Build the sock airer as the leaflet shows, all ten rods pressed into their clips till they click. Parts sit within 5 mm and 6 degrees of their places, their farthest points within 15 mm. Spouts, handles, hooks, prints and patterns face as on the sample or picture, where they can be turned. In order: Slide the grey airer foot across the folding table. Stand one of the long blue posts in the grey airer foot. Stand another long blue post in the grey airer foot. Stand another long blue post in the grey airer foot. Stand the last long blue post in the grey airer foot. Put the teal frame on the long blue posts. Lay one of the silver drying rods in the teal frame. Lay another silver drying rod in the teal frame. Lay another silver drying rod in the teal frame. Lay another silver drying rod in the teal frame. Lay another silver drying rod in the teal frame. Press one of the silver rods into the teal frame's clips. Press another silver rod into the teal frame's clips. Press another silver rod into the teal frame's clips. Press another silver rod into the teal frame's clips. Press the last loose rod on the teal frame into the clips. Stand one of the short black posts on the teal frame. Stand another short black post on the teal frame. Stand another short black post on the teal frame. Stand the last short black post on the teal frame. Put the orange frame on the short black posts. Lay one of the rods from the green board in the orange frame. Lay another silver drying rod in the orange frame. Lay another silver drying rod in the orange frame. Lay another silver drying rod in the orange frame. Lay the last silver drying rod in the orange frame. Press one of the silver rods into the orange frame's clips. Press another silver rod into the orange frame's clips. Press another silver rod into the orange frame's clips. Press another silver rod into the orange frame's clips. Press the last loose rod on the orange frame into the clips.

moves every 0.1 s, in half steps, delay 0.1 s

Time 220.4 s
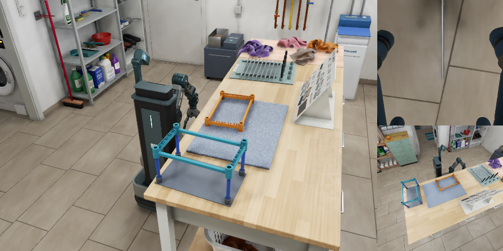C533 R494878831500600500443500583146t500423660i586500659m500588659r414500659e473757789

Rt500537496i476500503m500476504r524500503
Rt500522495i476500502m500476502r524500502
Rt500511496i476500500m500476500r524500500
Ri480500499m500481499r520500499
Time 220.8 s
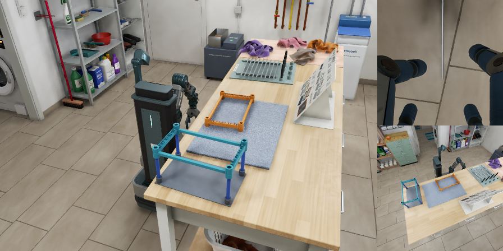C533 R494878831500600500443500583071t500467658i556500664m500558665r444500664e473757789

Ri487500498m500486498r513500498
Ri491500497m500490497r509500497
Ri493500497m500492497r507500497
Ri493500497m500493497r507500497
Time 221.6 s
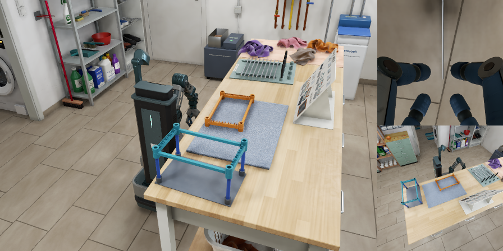C533 R494879831500600500443500582034t500475658i528500658m500528658r473500658e474758791

R497574501t500504500i494500500m500493500r506500500
R496590502t500501500i497500500m500497500r503500500
R496598502t500507496i489500495m500489495r510500495
R495600501500498500500t500501499i498500499m500498499r502500499
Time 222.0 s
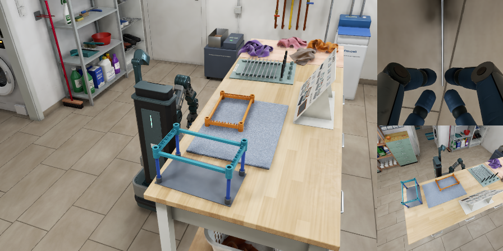C533 R493896831500600500443500582021t500481657i521500658m500521658r479500658e479769802

R495600501t500499501i500500501r501500501
R496600502
R496600502503500499500t500499501i501500501
R496598502
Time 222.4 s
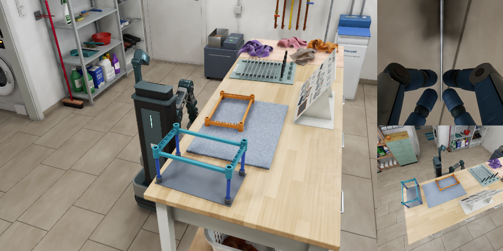C533 R492917831499600499443500582019t500481658i519500658m500518657r481500657e484786813

R496594502
R497580501
R497562501501498498500
R499538502
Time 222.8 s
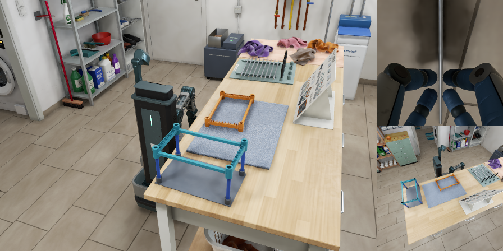C533 R491936832500600500443500582019t500481658i519500657m500519657r481500658e485801818

R500518500
hold
hold
hold
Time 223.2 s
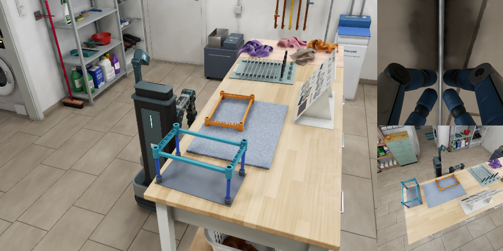C533 R491939832500600500442500581019t500481658i519500657m500519657r481500658e485804819

R499512497
R497526494
R497534494
R498534496
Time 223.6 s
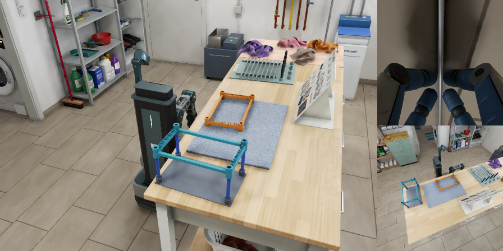C533 R491944831500600500442500581019t500481658i519500657m500519657r481500658e486808819

R499532497
R500526500
R500514500
hold
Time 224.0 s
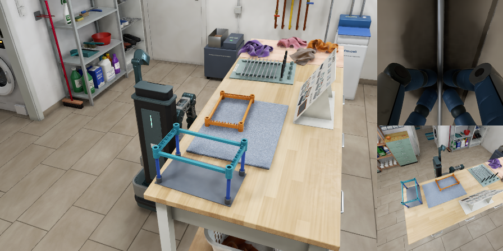C533 R491949831500600500442500582019t500481658i519500657m500519657r481500658e486813819

R498500499
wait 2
Rt500505500i495500500m500496501r506500500
hold
Rt500505500i495500500m500496500r506500499
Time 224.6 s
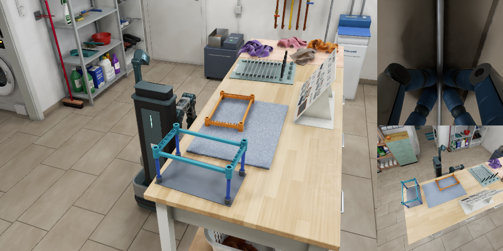C533 R491949831500600500442500582015t500484658i517500657m500517657r483500658e486813819

Rt500505500i495500500m500494500r506500499
Rt500501500i499500500r501500500
Rt500503498i496500498m500496498r504500498
Rt500506496i491500495m500493495r509500495
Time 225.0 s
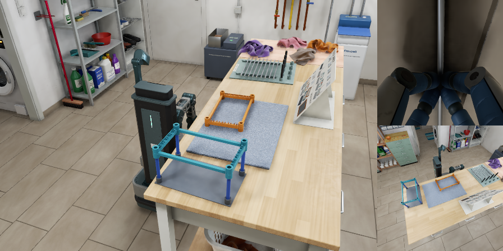C533 R491949831500600500442500581008t500487658i514500658m500513658r486500658e486813819

hold
R500502500t500504498
Rm500494497
Rt500504498i492500496m500493497r508500496
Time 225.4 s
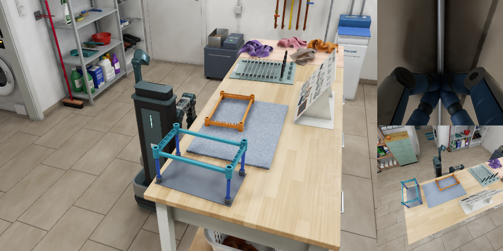C533 R491949831500600500442500581003t500489656i511500656m500511656r489500657e486813819

Rt500497501i502500501m500503501r503500501
hold
Rm500503501r504500500
R501504498499502502500t500503499i495500498m500495498r506500497
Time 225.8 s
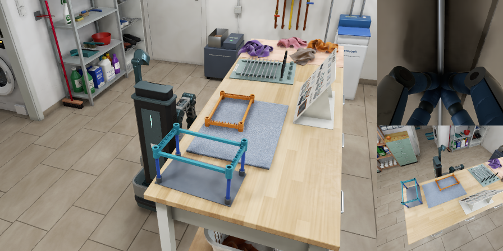C533 R491949831500600500442500582008t500486657i513500657m500514657r490500658e486813819

R498504499t500505498i493500497m500492497r507500496
R498504499500500500500m500493497r507500496
Ri493500497m500493497r507500496
Rt500504498i492500496m500492496r508500495
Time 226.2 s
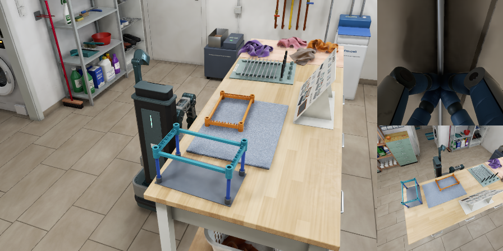C533 R491949831500600500443500582005t500488657i511500657m500512657r490500657e486813819

Rt500505497i491500495m500491495r510500494
R500500500t500506497i490500495m500490495r511500494
R500496500t500506497i489500494m500489494r512500493
R500490500t500507496i488500493m500488493r514500492
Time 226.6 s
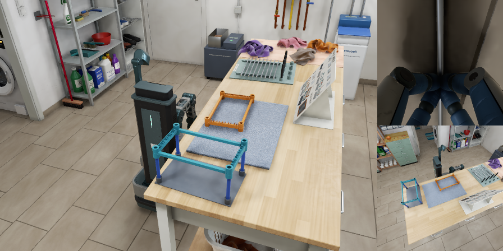C533 R491949831500600500443500582004t500489656i511500657m500511656r490500657e486812819

R501484498i487500492m500487492r515500491
R503478499t500508496i486500492
R502472501
R500470500
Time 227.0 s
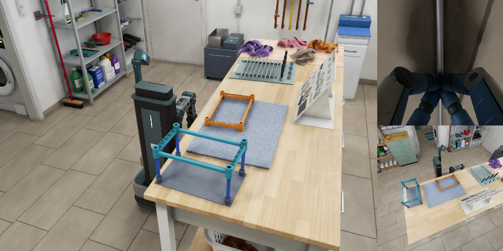C533 R491944831500600500442500582004t500489656i511500656m500511656r490500657e486808819

R500470500
R500480500
Re496494495
R500500500
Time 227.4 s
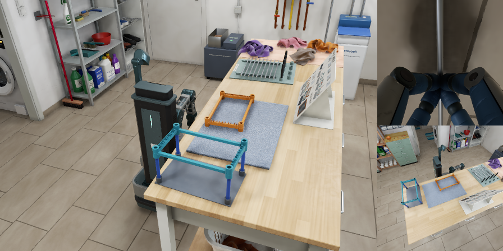C533 R491940831500600500442500582004t500489656i511500656m500511656r490500657e485804818

hold
hold
R500498500
R500494500
R500488500
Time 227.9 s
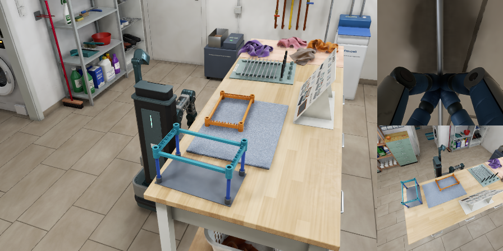C533 R491940831500600500442500582004t500489656i511500656m500511656r490500657e485804818

R498480499e498480499
R500472500e498472499
R500466500e500466500
R500462500e500462500
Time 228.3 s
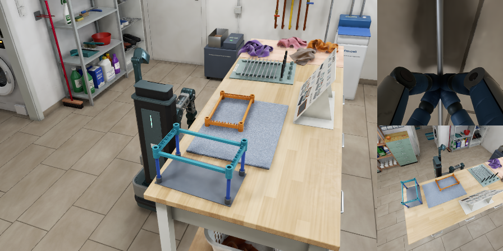C533 R491935831500600500442500582004t500489656i511500656m500511656r490500657e485798818

R500458500e500458500
R502450501e499452497
R500450500
Re500470500
